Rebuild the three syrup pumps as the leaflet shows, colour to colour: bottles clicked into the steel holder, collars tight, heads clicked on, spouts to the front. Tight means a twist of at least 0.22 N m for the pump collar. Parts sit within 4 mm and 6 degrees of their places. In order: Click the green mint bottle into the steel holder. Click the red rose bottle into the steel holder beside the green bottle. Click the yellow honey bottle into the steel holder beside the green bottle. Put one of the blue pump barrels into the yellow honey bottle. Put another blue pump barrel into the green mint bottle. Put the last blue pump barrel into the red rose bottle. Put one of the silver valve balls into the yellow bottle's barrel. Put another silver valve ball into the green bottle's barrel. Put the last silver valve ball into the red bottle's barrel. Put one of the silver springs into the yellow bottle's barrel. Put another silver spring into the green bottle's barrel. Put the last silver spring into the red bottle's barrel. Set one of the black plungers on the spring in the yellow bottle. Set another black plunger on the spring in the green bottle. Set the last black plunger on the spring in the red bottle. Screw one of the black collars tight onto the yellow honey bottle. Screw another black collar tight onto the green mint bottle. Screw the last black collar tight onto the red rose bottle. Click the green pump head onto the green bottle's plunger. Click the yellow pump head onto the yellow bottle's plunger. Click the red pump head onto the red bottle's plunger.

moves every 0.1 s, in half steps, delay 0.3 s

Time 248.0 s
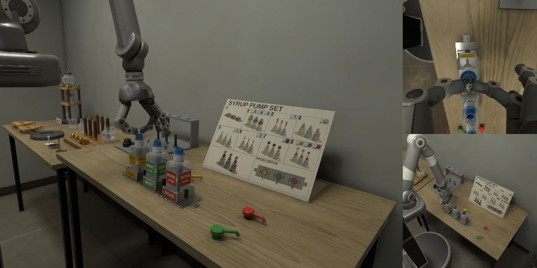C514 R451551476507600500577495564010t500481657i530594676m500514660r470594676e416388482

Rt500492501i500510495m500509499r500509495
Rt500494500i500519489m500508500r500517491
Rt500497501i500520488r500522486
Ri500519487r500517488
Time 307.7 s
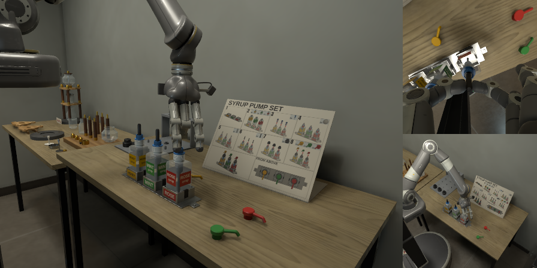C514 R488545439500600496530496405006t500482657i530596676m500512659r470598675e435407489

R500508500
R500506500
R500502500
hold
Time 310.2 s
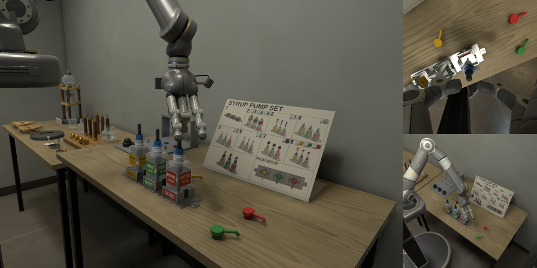C514 R488540439502600496530495405026t500474657i530625657m500524660r470624657e431403488

Rt500493508i500496503m500508507r500496504
Rt500474519i500486511m500528518r500485512
Rt500450520i500481514m500552519r500474518
Rt500445511i500477513m500556510r500472517
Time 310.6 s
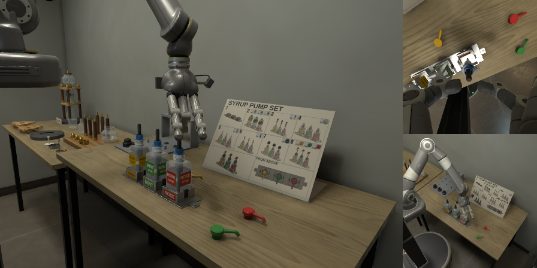C514 R488540439502600496530495405029t500472659i530622659m500525662r470624657e431403488

Rt500461502i500486507r500479511
Rt500479497i500493502m500518497
Rt500489497m500506498
hold
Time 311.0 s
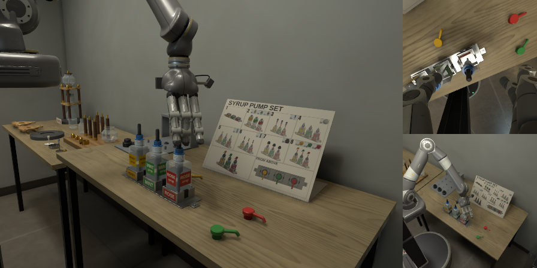C514 R488540439502600496530495405143t500418679i530593679m500585680r470595677e431403488

R500496500500498500500t500501499i500495500m500497500r500495500
R498482504500494500500t500511500i500486501m500488500r500488500
R493468512500488500500
R482462537502472502500t500510499i500489499m500490499r500490499
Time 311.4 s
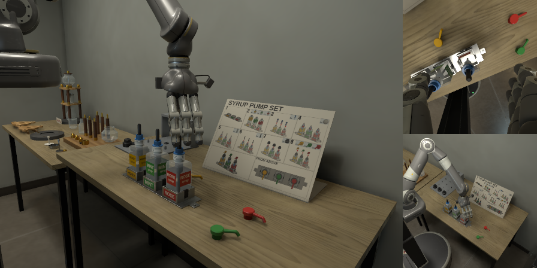C514 R488540439502600496530495405152t500409676i530592677m500589678r470589679e431403488

R470466564502456502500t500507499i500490499m500490499r500490499e442460503
R461484582500446502500t500506500i500489500m500489500r500489500
R457504592500442502500t500506500i500488500m500488500r500488500
R457514596500444502500t500507499i500488500m500488500r500488500
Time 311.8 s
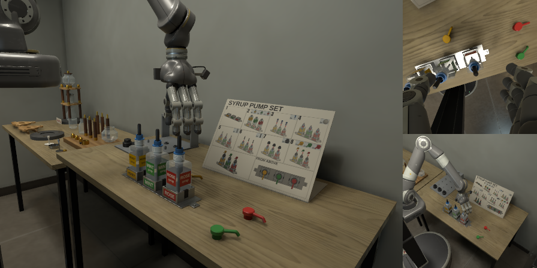C514 R484532447503600497549496413129t500422676i530575678m500574678r470574678e422395487

R457518596502444502500t500508499i500488500m500488500r500488500
R455520596502444502500t500508499i500488500m500488500r500488500
R457522594502444500500t500509500i500488500m500488500r500488500
R457526592502444500500t500510500i500488500m500488500r500488500
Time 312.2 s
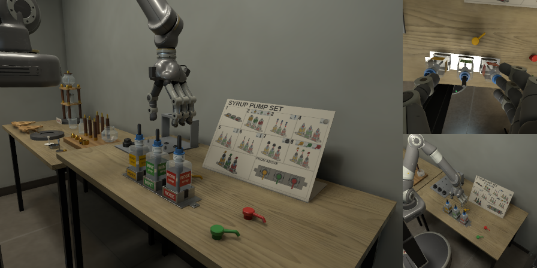C514 R474535468503600498582497443107t500430676i530560678m500560678r470560678e411391488

R457532592502444500500t500511500i500489500m500489500r500489500e483508519
R459536590502444500500t500511500i500495500m500495500r500495500
R459540590500444500500t500511500i500495500m500496500r500496500
R459546586500444500500t500511500
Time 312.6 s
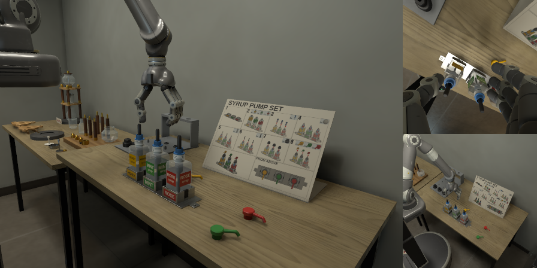C514 R465541488503600500599497483082t500440676i530546678m500545678r470546678e406391491

R461548584502446500500t500501500i500499500m500499500r500499500
R461550584502446500500t500507499i500495499m500495499r500494499
R461550584502444498500t500503500i500499500m500499500r500499500
R461550584504444498500t500505500
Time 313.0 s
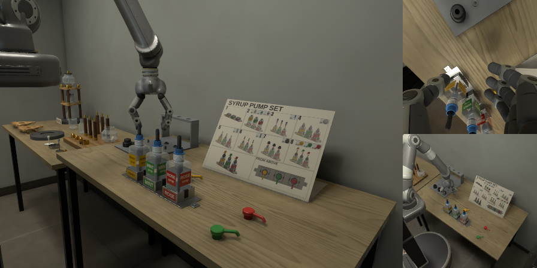C514 R455551507503600501596497526068t500450676i530542678m500542678r470543678e405396498

R461550582504446498500t500505500i500499500m500499500r500499500
R466550576502448498500t500513498i500494499m500494499r500494499e498542536
R470548568502454498500t500502500i500501500m500501500r500501500
R477540547502470498500
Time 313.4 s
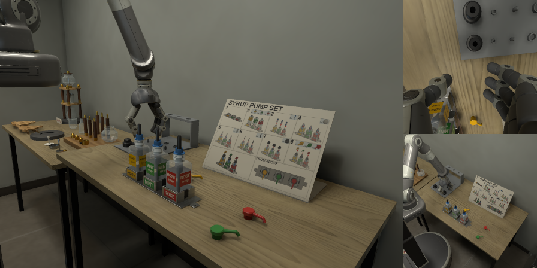C514 R446562526503600503577496564063t500455676i530541678m500541678r470541678e406404505

R489530521502484498500
R498516506
hold
hold
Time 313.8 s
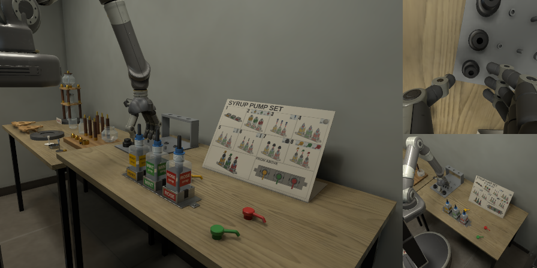C514 R441571537504600504558495581060t500458676i530541678m500541678r470541678e406412511

hold
hold
hold
R502514500
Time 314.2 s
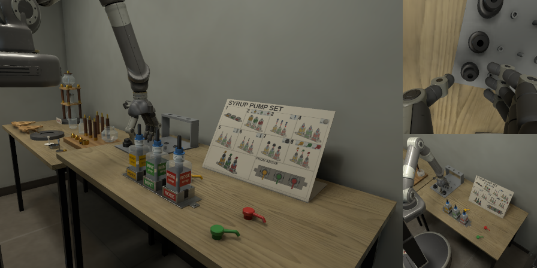C514 R441572537504600505558494581061t500457676i530541678m500541678r470541678e406412511

R502530500
R502538498
R500540500
R500534500
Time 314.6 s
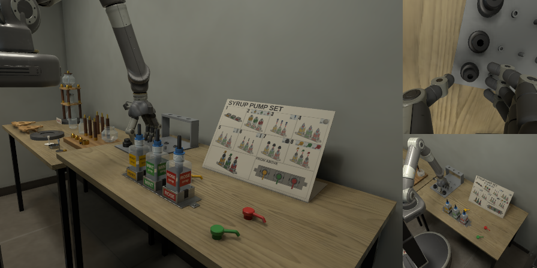C514 R442575537504600504558494581061t500457676i530541678m500541678r470541678e408415512

R500524498
R500512498
hold
hold
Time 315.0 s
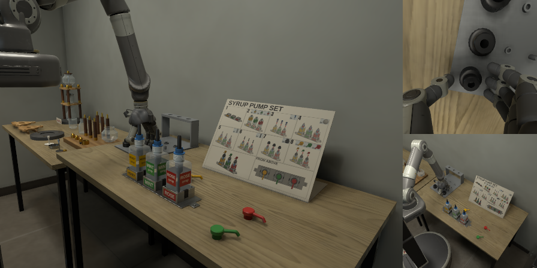C514 R442583537504600504558494581061t500457676i530541678m500541678r470541678e412421514

Rt500504500i500496500m500496500r500496500
Rt500512500i500488500m500488500r500488500
hold
Rt500512500i500488500m500488500r500488500
Rt500512500i500488500m500488500r500488500
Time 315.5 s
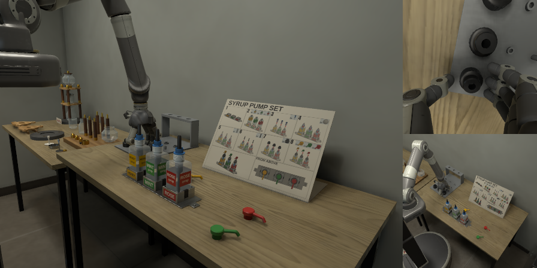C514 R442583537504600505558494581058t500458676i530540678m500540678r470540678e413421514

Rt500501500i500493500m500499500r500493500
Rt500511497i500498499m500494498r500498499
Rt500522491i500495497m500487495r500495497
Rt500530487i500491496m500481494r500491496
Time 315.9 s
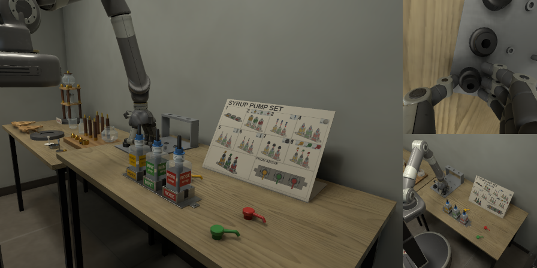C514 R442583537504600505558494581040t500468677i530524678m500531679r470524678e413421514

Rt500526489m500479494
Rt500524491i500492498m500471492r500492498
Ri500492498m500468491
Rm500467491r500496499
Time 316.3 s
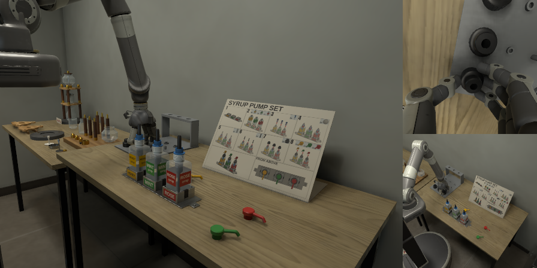C514 R442583537504600505558494581038t500474674i530519675m500536679r470519675e413421514

R500498500t500523491m500467490
R500486498500496502500
R503470490498488502500
R506452470498472500500
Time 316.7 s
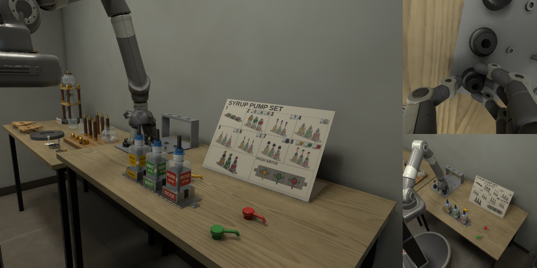C514 R442583537504600505558494581038t500475674i530516675m500536679r470514674e413421514

R509442452500458502500
R511436443500448502500
R512434437498444502500
R510436434498442504500
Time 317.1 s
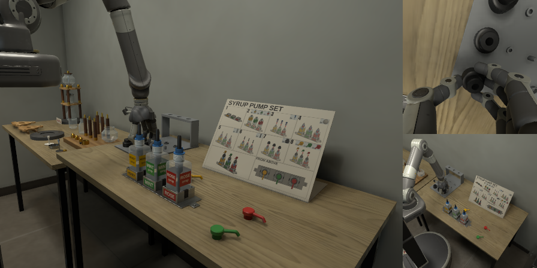C514 R442577534503600504548495587038t500475674i530516675m500536679r470514674e413415510

R512436435498442504500
R514436435500442502500
R512436435500442502500e502446424
R510436436500442504500r500499500e496450424
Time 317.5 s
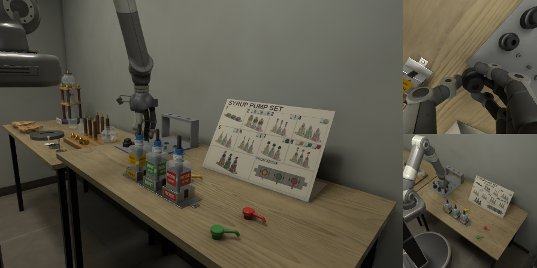C514 R445562521500600505509495600038t500475674i530516675m500536679r470514674e419400495

R512436437500442504500e495452420
R514436435502442504500e491454417
R514436435502442504500
R512436437502442502500
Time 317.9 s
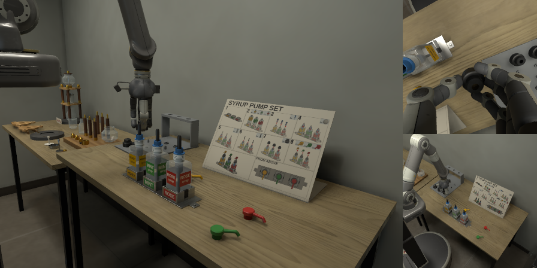C514 R447548506496600504464494593038t500475674i530516675m500536679r470514674e421388477

R511438439504444502500
R511442441504446504500
R509452444502450504500
R506478462502464502500
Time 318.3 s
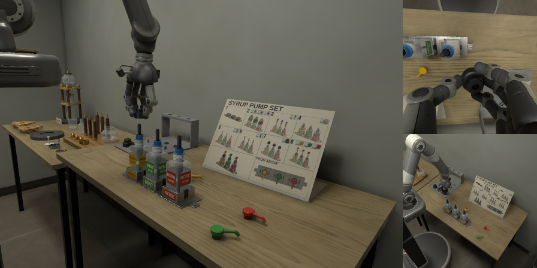C514 R450532490493600504424492564038t500475674i530516675m500536679r470514675e415377455

R503500482502480502500
R502506494500492502500
hold
hold
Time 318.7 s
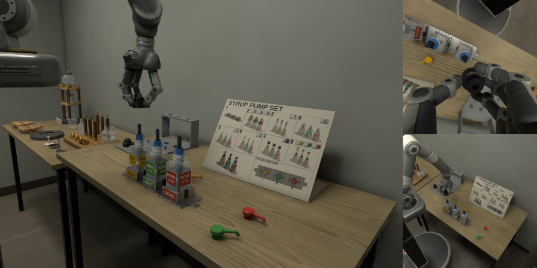C514 R452524480490599504407489536038t500475674i530516675m500536679r470514675e412374447

Rt500522492i500493497m500467489
R502502498
R502516492
R503530488500500502500
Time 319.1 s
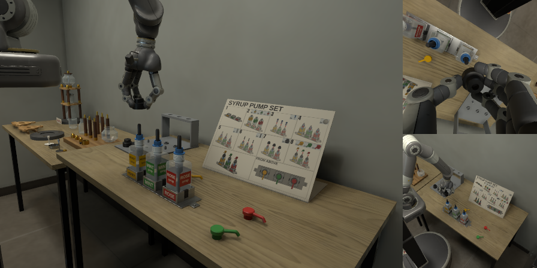C514 R452525480489599504407489534038t500475674i530516675m500536679r470514675e413374447

R503542484
R503548484502500502500
R501556488
R502560494
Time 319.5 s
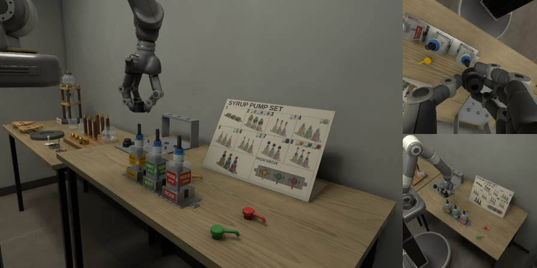C514 R453529478488599504407488534038t500475675i530516675m500536679r470514674e419377448

R502550498
R500534500
R498522500
R498516500
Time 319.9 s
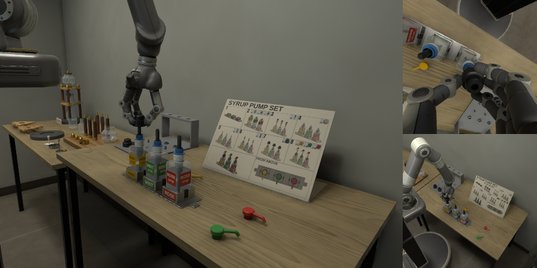C514 R453542476487599504407486534038t500475675i530516675m500536679r470514674e430383451

R500508500
hold
hold
Ri500494498m500467489r500501500
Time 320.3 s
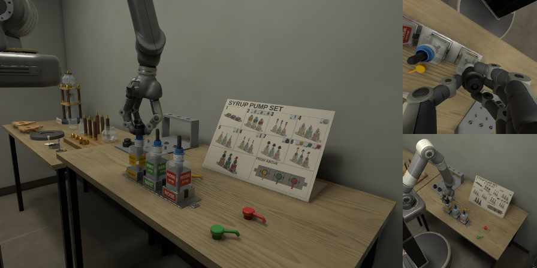C514 R453547476487599504407487534038t500475675i530516675m500536679r470514674e433386452

R498504500
R496508500500500498500
R498510498
R500508500
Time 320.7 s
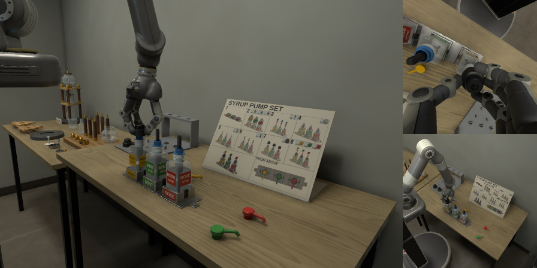C514 R453547476488599504407487534038t500475675i530516675m500536679r470514675e433386452

R502508500
R502508502
R498506504
R494504504
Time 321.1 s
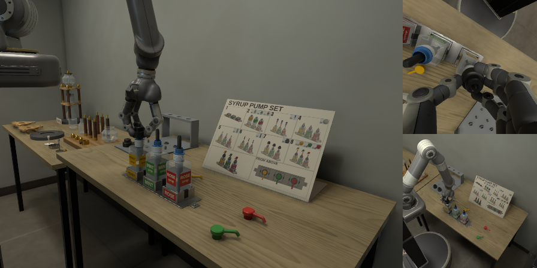C514 R453548476488599505407488534038t500475675i530516675m500536679r470514674e434387453

R494502498
R496502492
R500502492
R506502494
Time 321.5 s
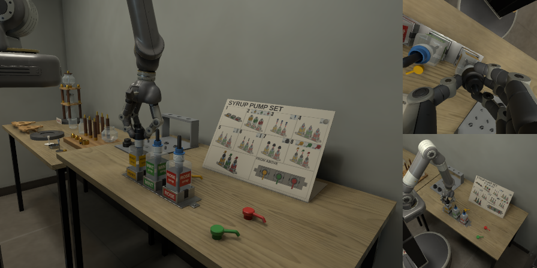C514 R452550476488599504407488534038t500475675i530516675m500536679r470514674e435388453

R508504500
R506502506
R500500508
R494502506
